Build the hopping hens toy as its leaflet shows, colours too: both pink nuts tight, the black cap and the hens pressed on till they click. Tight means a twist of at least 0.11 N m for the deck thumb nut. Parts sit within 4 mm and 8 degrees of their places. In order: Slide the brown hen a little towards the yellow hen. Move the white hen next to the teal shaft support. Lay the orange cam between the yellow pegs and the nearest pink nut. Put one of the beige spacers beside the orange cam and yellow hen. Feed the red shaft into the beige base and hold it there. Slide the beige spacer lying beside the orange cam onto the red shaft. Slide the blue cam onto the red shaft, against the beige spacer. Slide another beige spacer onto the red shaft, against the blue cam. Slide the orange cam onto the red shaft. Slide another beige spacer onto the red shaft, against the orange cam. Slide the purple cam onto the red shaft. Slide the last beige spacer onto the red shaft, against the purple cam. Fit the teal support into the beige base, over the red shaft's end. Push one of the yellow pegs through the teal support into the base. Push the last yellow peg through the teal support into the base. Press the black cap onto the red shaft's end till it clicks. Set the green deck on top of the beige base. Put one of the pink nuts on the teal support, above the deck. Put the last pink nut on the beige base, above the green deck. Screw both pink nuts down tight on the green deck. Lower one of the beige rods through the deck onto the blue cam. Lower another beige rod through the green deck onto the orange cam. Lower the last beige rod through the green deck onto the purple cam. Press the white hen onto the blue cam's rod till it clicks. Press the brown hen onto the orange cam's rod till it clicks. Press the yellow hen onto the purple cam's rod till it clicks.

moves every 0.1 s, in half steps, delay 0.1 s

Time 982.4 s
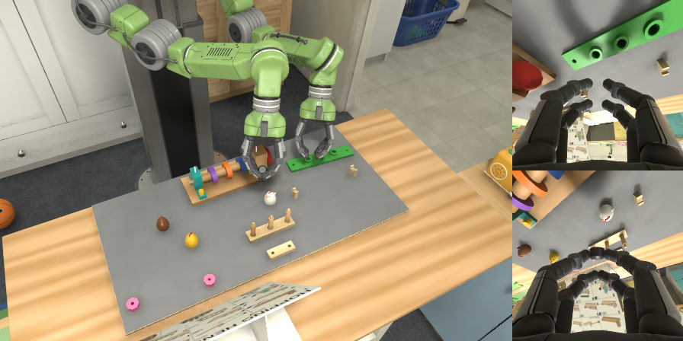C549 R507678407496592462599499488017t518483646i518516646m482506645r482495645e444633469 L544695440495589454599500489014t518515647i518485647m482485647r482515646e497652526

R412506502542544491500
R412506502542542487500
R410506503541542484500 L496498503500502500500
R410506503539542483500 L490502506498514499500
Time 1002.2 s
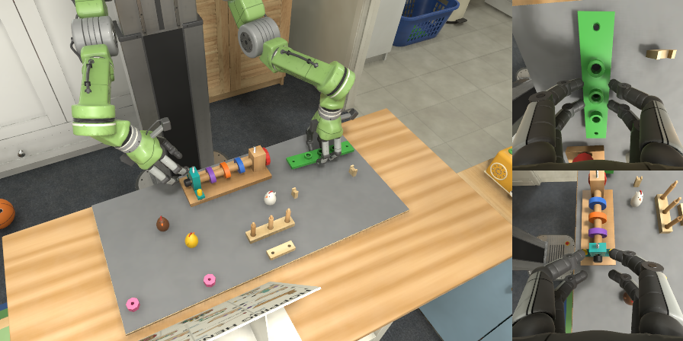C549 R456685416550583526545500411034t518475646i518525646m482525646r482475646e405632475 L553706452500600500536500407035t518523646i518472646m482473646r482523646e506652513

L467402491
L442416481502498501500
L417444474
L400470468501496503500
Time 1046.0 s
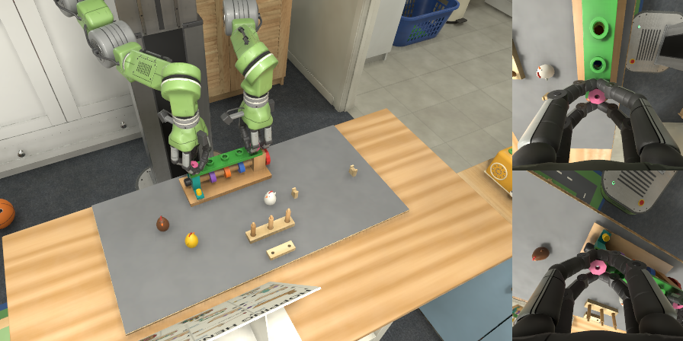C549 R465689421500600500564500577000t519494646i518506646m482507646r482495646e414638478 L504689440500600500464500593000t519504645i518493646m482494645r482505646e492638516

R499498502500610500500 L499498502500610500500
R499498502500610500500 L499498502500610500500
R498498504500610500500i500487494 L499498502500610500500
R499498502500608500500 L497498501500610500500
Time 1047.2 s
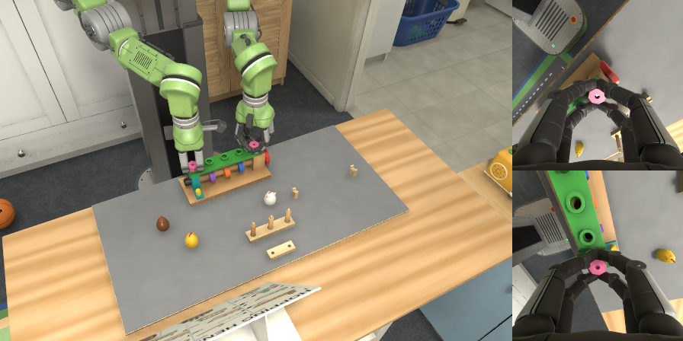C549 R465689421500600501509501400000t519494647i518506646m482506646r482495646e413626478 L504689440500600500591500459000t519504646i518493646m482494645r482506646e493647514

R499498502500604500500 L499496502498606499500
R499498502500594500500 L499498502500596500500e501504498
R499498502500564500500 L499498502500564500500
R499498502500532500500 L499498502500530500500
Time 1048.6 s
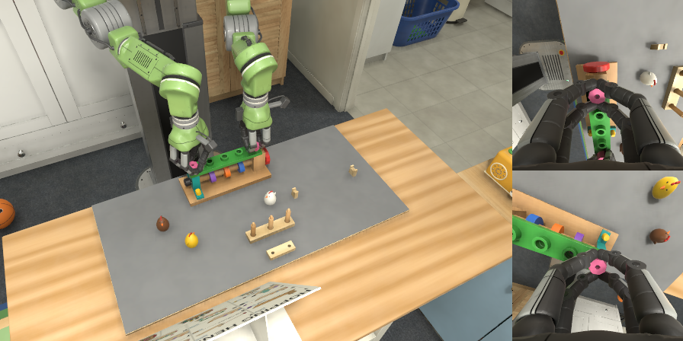C549 R465689421500600500436500423000t519494647i518506647m482507646r482494646e413625478 L504689440500600500535500406000t519504646i518493646m482494645r482506646e493649513

Re500552500
Re500552500
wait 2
Rt499503498i500495497m500496498r500504498 Lt500495497i500511495m500509496r500490495
Rt499500500i500500499m500501500r500499500 Lt500501499i500503498m500501499r500498498
Rt499494500i500506500m500506500r500494500 Lt500509501i500494500m500493501r500507500
Rt500490500i500510500m500511500r500488500 Lt500511501i500491500m500490501r500510500
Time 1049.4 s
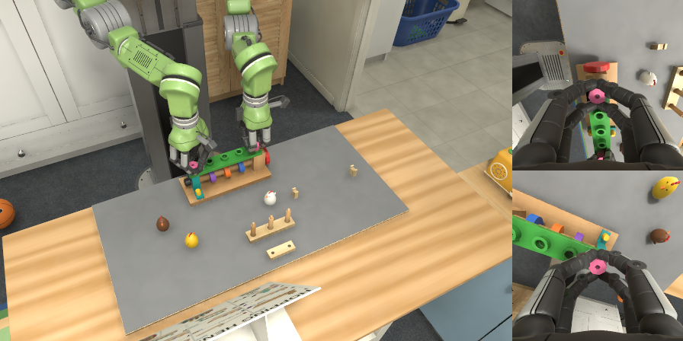C549 R465689421500600500436500423000t519494647i518506646m482507646r482494646e413625478 L504689440500600500535500406000t519505646i518493646m482494645r482506646e493649513

Rt500490499i500510500m500511500r500488500 Lt499510501i500491500m500490501r500510500
Rt500494500i500508500m500506500r500489500 Lr500506501
Rt500499500i500503500m500501500r500498500 Lt500501500i500498500m500498500
Ri500500501m500498500r500502500
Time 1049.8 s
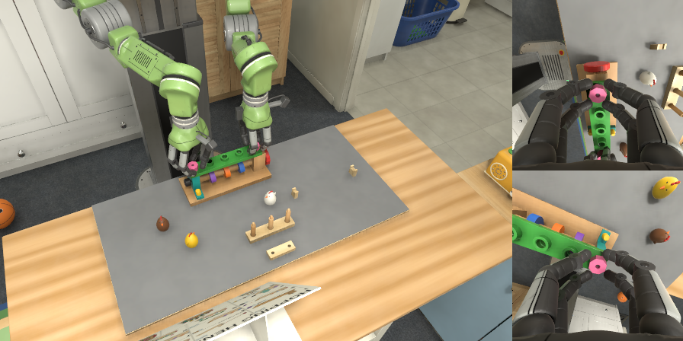C549 R465689421500600500436500423017t519483646i518516646m482518646r482482646e413625478 L504689440500600500535500406017t518517647i518484646m482484646r482516646e493649513

R499494502i500499500 L498494504
R499488502 L498488504r500499500
R499484502498478499500e500520500 L496484503500476500500
R498484504500436500500e501538498 L498484504500436500500e499476502
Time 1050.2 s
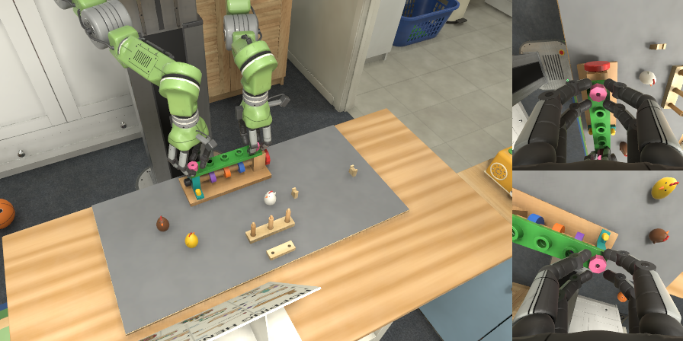C549 R465688421500600500436500423017t519484647i518516647m482516646r482484646e413625478 L504688440500600500535500406017t519516647i518484646m482484646r482517647e493648513

R498488504500404500500 L498488504500404500500e500472504
R500492500500392500500 L499492502500392500500
R499498502500390500500 L499498502500390500500
R499498502500390500500 L500498500501390498500
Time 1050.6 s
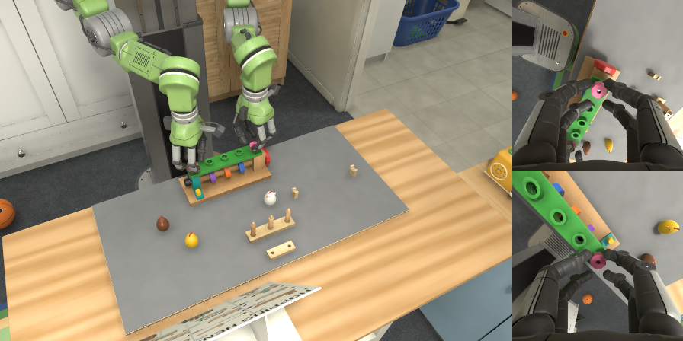C549 R465686421500600500489500401017t519484647i518516646m482516646r482484646e413631478 L504685441500600500581500442017t519516647i518484646m482484646r482516647e493643514

R499498502500390500500 L499498502501392498500
R499500502500392500500e504522495 L499498502500392500500
R499500502500392500500 L499500502500392500500
R499498502500392500500 L499500502498390499500
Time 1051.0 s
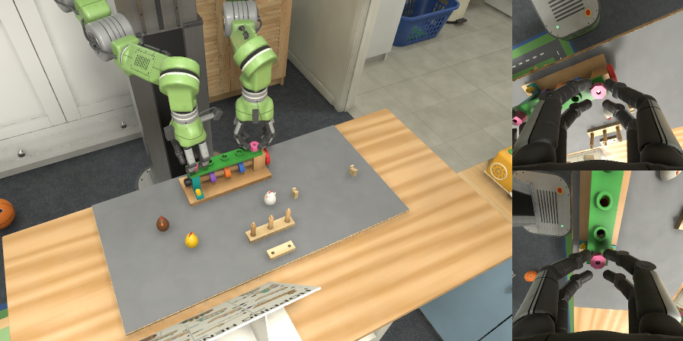C549 R465686421500600500563500422017t519484647i518516646m482516646r482484646e414635478 L504685440500600501599500516017t519516647i518484646m482484646r482516647e492639515

R500498500500390500500 L499498502498390499500
R499498502500390500500 L499498502500392500500
R499500502500392500500e505520494 L499498502500392500500
R499498502500392500500 L499500502500392500500
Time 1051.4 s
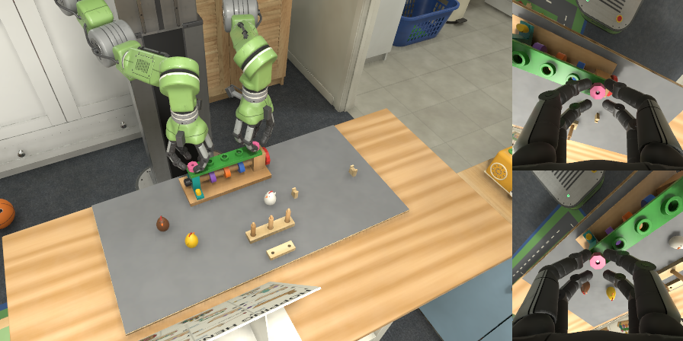C549 R465686421500600500599500490017t519484647i518516646m482516646r482484646e414638477 L504685440500600501558499582017t519516647i518484646m482484646r482516647e492635515

R499500502500390500500e504508497 L499498502500390500500e501492503
R499498502500390500500 L499496502498390499500
R499500502499392502500e501502498 L499500502498392499500e501494503
R499498502500392500500e503498499 L499500502500392500500e500502500
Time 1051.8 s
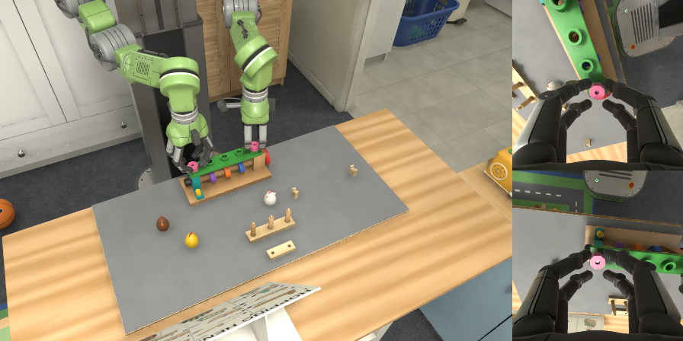C549 R465686421500600500578500563017t519484647i518516646m482516646r482484646e415641477 L504685440500600500483500599017t519516647i518484646m482484646r482516647e492632516

R499498502500392500500e501494498 L499498502500390500500e501504498
R499500502500390500500e499496502 L499498502500390500500e500502500
R499500502498390499500e499498502 L499498502500392500500e499500502
R499498502500390500500 L499500502498392499500e500500500
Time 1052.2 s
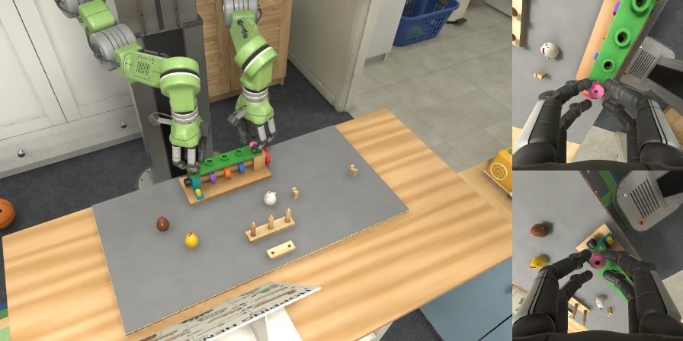C549 R465686421500600500511500599017t519484647i518516646m482516646r482484646e415640477 L504685440500600500418500558017t519516647i518484646m482484646r482516647e492633516

R499500502500392500500e504506495 L499500502498390499500e499500502
R499504502500392500500e501500498 L499504502500390500500e500502500
R499506502498414499500 L499506502500414500500
R499512502498456499500 L499512502500456500500
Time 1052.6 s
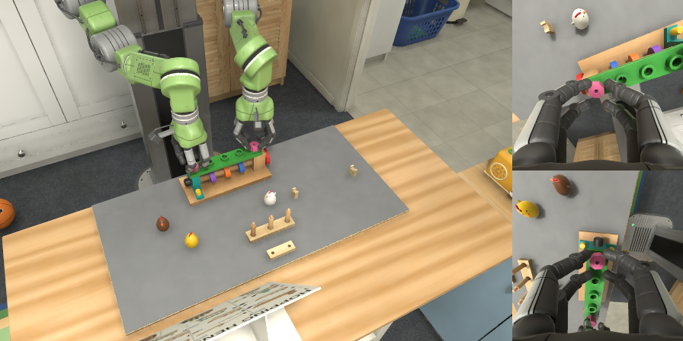C549 R465686421500600500437500578017t519484647i518516646m482516646r482484646e415641477 L504686440500600500401500483017t519516647i518484646m482484646r482516647e492633516

R499512502500488500500 L499512502
R499510502 L499510502
R499506502 L499506502
hold
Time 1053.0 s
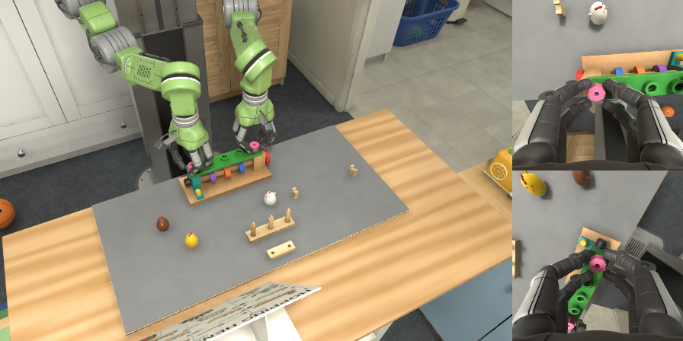C549 R465689421500600500423500564017t519484647i518516646m482516646r482484646e415642477 L504688440500600500407500464017t519516647i518484646m482484646r482516647e492633517

L499500502
R499500502
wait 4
L499500502
hold
L499500502
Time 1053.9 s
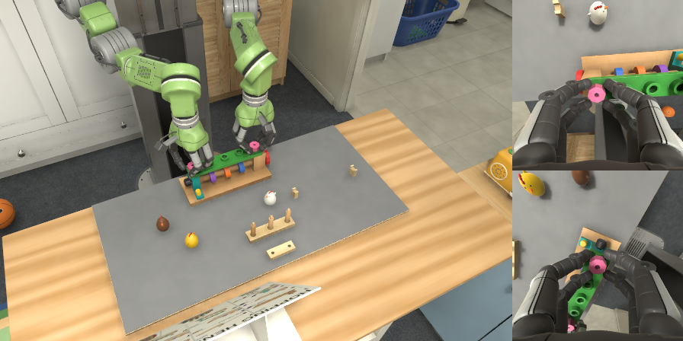C549 R465689421500600500423500564017t519484647i518516646m482516646r482484646e414642477 L504689440500600500406500465017t519516647i518484646m482484646r482516647e492633517

L499500502
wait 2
Rt500503500i500498500m500498500r500502500 Lt500497500i500502501m500502500r500497500
Rt500505500i500495500m500496500r500504500 Lt500495500i500504501m500505500r500494500
Rt500505500m500496500 Lt500495500i500504500
R499498502498506499500t500505500i500495500m500495500r500504500 L499500502500506500500t500495500i500506500m500505500r500494500
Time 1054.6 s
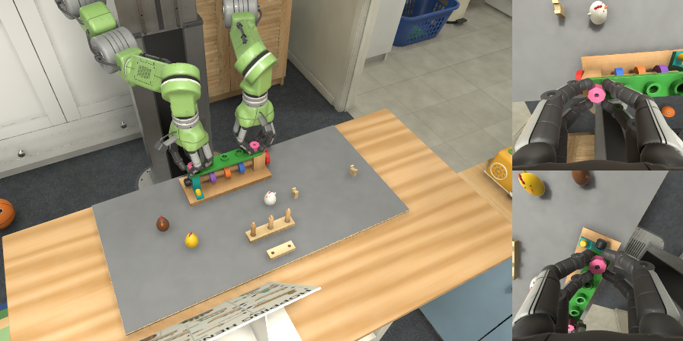C549 R465689421500600500423500564010t519487647i518514647m482514646r482486646e414642477 L504689440500600500406500465011t519513647i518486647m482486646r482512647e492633517

R499498502498544499500t500505500i500495500m500495500r500504500 L499500502500544500500t500495500i500506500m500505500r500494500
R498500504500584500500t500505500i500495500m500495500r500504500 L499498502500584500500t499500500i500501500m500505500r500494500
R498500504500604500500t500505500i500495500m500495500r500504500 L501498503500604500500t500501500m500505500
R499498502500608500500t500502499i500497499m500497499r500502499 L499498502500608500500m500505500r500499500
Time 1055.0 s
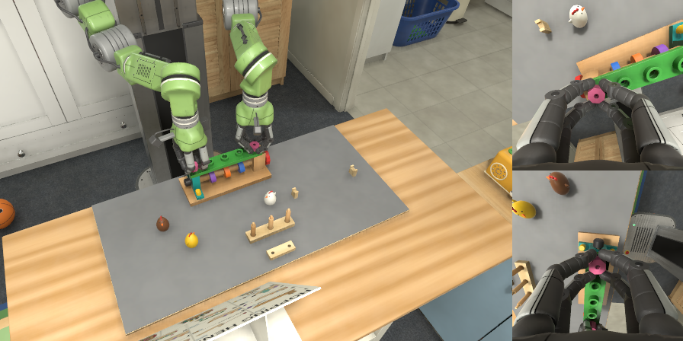C549 R465689421500600500454500589000t519493647i518508647m482510647r482490646e414641477 L504689440500600500400500503006t518510647i518488648m482491647r482507647e492634516

R499498502500610500500t500504497i500494496m500493496r500506497 L499498502500610500500t500495498i500509497m500504498r500494497
R500498500500610500500t500510495i500486493m500487493r500513494 L499500502500610500500t500491497i500514495m500509495r500489494e500522496
R497498501500608500500i500486494m500486494r500513495 L499500502500610500500t500489496i500516493m500512493r500485492
R499498502500608500500t500510496 L497500501500610500500
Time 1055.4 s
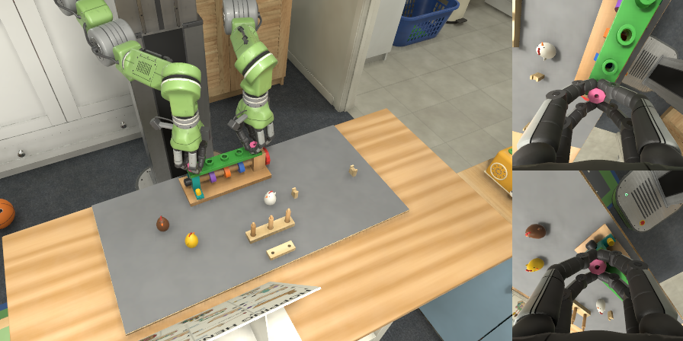C549 R465689421500600500530500595000t519494646i518506645m482506645r482494645e414637478 L504689441500600500432500573000t519506645i518492646m482493646r482505646e492638516

R499498502500610500500m500488495 L497498501500608500500i500513494
R499498502500610500500 L499498502500608500500
R499498502500608500500 L499498502500608500500
R497498501500608500500 L497498501500610500500
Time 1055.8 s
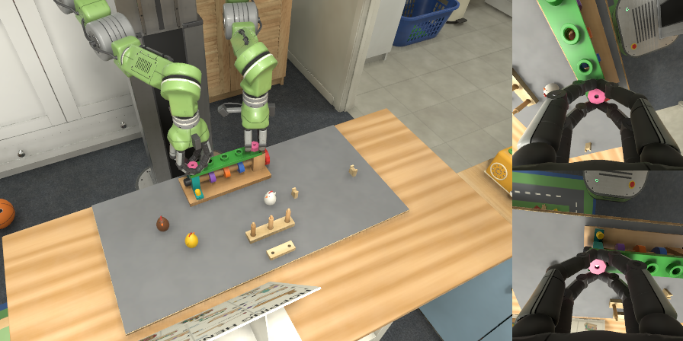C549 R465689421499600500589500546000t519494646i518506646m482506646r482494646e414634478 L504689440500600500503500600000t519505645i518493646m482493646r482505646e492641515

R499498502498610499500 L497498501500610500500
R499498502498610499500 L499498502500610500500
R499498502500608500500 L498498504500608500500
R499498502500608500500 L499498502500608500500
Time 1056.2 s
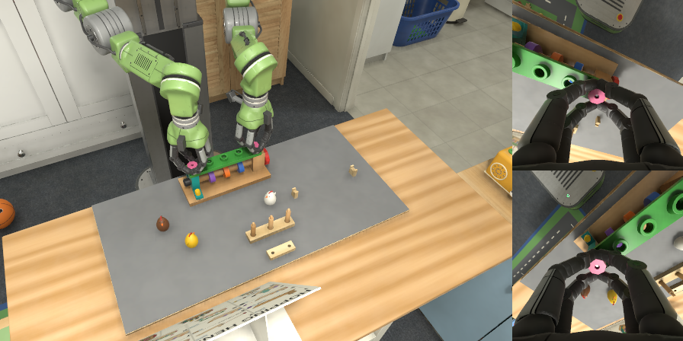C549 R465689421500600500595500470000t519494646i518506646m482506646r482494646e413630478 L504689440500600500573500568000t519505645i518493646m482493646r482505646e492644515

R499498502500610500500 L499498502500608500500
R499498502500610500500e501488498 L499498502500608500500e502522492
R499498502500610500500 L499498502500610500500
R499498502498608499500 L499498502500610500500e500506496
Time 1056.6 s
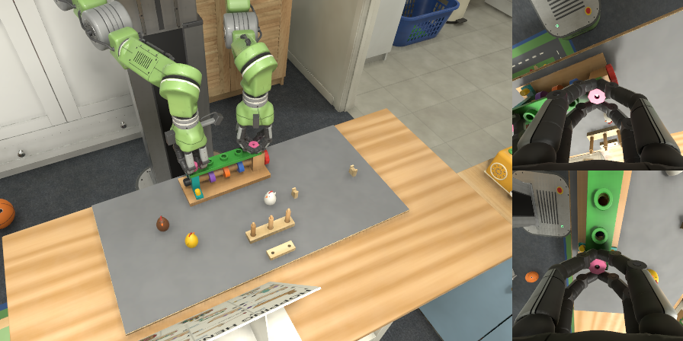C549 R465689421500600501546501411000t519494646i518506646m482506646r482494646e413626478 L504689441500600500600500497000t519505645i518493646m482493646r482505646e493648514

R498500504498608499500 L499498502500610500500
R498498504500608500500e499498502 L499498502500608500500e501498498
R498500504500604500500 L499498502500604500500
R499498502500596500500 L499498502498594499500
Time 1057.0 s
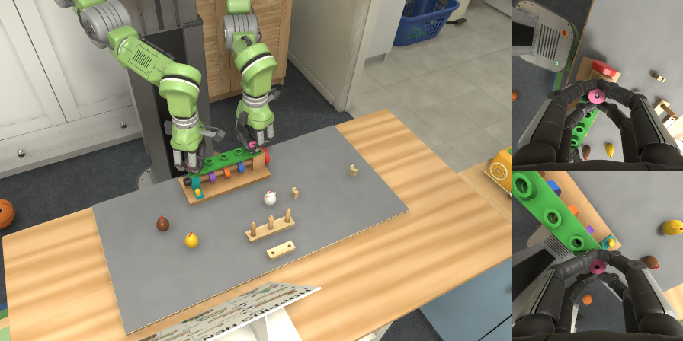C549 R465689421500600501470501404000t519494646i518506646m482506646r482494646e413625478 L504689440500600500569501427000t519505645i518493646m482493646r482505646e493649513

R499498502500564500500 L499498502498564499500
R499498502500530500500 L498498504500530500500
R501498503498510499500t499508496i500489495m500490495r500509496 L499498502500510500500t500495498i500510496m500510496r500488495
Rt499507497i500491496m500492497r500507497 Lt500496499i500508497m500508497r500490496
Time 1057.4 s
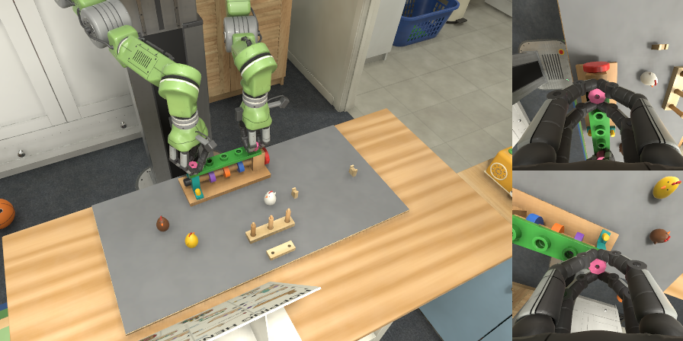C549 R465689421500600501436500423000t519494646i518506646m482506646r482494646e413625478 L504689440500600500536500407000t519505645i518493646m482493646r482505646e493650513

R499498502
Lt500496498i500509496
Ri500491496 L499498502
Rt500503498i500496498m500496498r500503498 Lt500499499i500505498m500505498r500495497
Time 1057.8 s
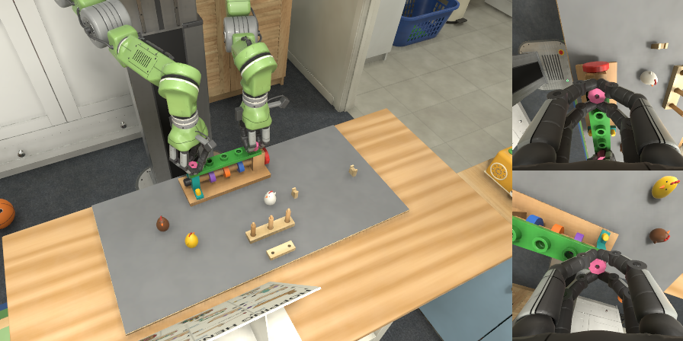C549 R465689421500600500436500423000t519494647i518506646m482506646r482494646e413625478 L504689440500600500535500406000t519505646i518493646m482493646r482505647e493650513

Rt500496499i500504499m500504499r500496500 Lt499506500i500497499m500497499r500504499
Rt500491500i500509500m500509500r500491501 Lt499510501i500492500m500492500r500510500
Rt499491500i500510501m500510501r500490501 Lt500509501i500491501m500491501r500510501
Ri500509501m500508501r500491501 Lt500506501i500491501m500492501r500508501
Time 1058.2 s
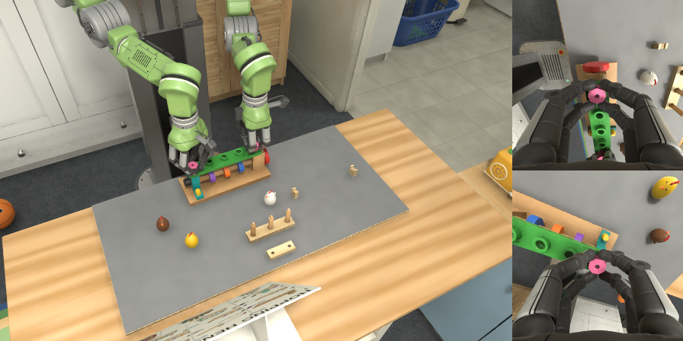C549 R465689421500600500436500423007t519488646i518511646m482511646r482489646e413625478 L504689440500600500535500406008t518512646i518489646m482489646r482510646e493650513

Ri500504500m500503500r500496500 Li500496500m500497500r500504500
Ri500501500m500501500r500499500 Li500499500m500499500
R499498502r500501500 L499498502i500501500
R498492504 L498490504
R498484504500492500500e501510498 L497484505500494500500
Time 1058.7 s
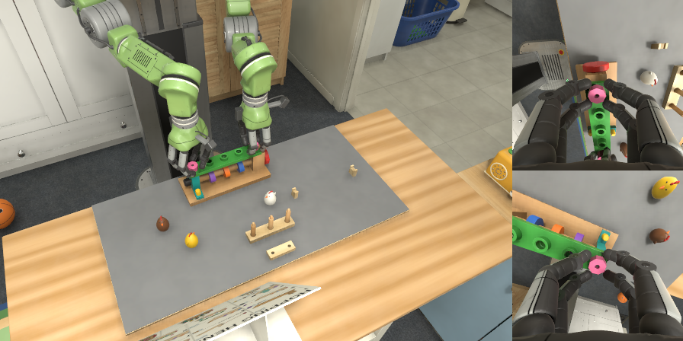C549 R465689421500600500436500423017t518484646i518517646m482516646r482483646e413625478 L504689440500600500535500406017t518516647i518483646m482484646r482516647e493650513

R498482504500456500500e504532497 L496484503500456500500
R499486502500418500500e504534495 L498488504500416500500
R499492502500396500500e504524495 L499490502500396500500
R500494500500392500500 L499494502500392500500
